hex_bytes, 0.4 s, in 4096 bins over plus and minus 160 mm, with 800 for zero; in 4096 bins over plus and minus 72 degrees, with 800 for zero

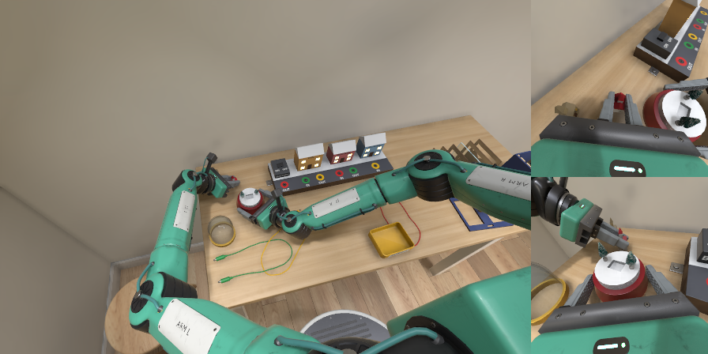R -58 796 480, -68 38 63, 68 0 73, 96. L -125 791 565, 57 64 51, 67 0 -74, 19. Base. Camera 817, -1 81 59, 100 1 0

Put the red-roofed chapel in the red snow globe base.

80080080080080080037FA218FE63278F801862E78800800800
